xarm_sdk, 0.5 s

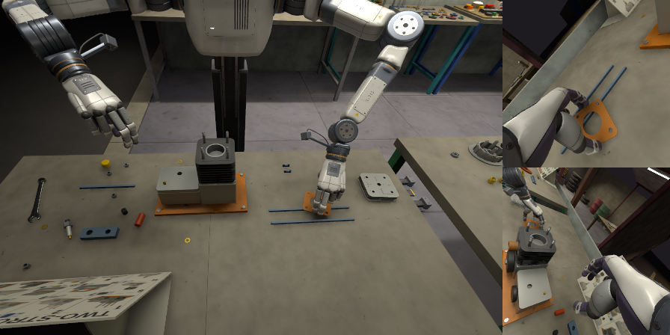R 544 -257 271, 12 12 -99, 70 69 17, 51, tips 15 13 125, 24 80 126, 6 80 126, -10 40 66, -21 40 60. L 571 262 23, 12 -2 -99, -92 39 -12, 74, tips 15 -2 125, 23 -91 126, 6 -91 125, -10 -40 66, -21 -39 60. Base. Camera 992 -19 626, -69 10 -72, 9 99 5
right.set_servo_cartesian([543.6, -256.5, 271.4, 170.1, 0.1, 134.3])
right.set_gripper_position(453)
right.move_thumb(15.0, 13.4, 124.6)
right.move_index(23.9, 79.5, 125.6)
right.move_middle(6.2, 79.5, 125.8)
right.move_ring(-9.7, 40.1, 66.2)
right.move_little(-21.0, 39.5, 59.5)
left.set_servo_cartesian([571.0, 262.0, 23.1, -173.3, 1.5, -112.7])
left.set_gripper_position(655)
left.move_thumb(14.7, -1.8, 124.6)
left.move_index(23.3, -90.7, 125.6)
left.move_middle(6.4, -91.0, 125.2)
left.move_ring(-10.1, -40.2, 66.2)
left.move_little(-21.4, -38.8, 59.6)
base.move(0.0, 0.0, 0.0)

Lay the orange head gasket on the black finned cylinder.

right.set_gripper_position(449)
right.move_thumb(15.1, 13.3, 124.6)
right.move_index(23.9, 79.6, 125.6)
right.move_middle(6.0, 80.1, 125.4)
right.move_ring(-9.8, 40.1, 65.9)
right.move_little(-21.6, 39.6, 58.8)
left.set_servo_cartesian([571.2, 262.0, 17.9, -173.3, 1.6, -112.7])
left.set_gripper_position(573)
left.move_thumb(15.6, -6.5, 124.5)
left.move_index(23.3, -86.8, 125.5)
left.move_middle(6.4, -86.1, 125.2)
left.move_ring(-10.2, -40.5, 66.8)
left.move_little(-21.2, -38.8, 59.4)
base.move(0.0, 0.1, 0.0)
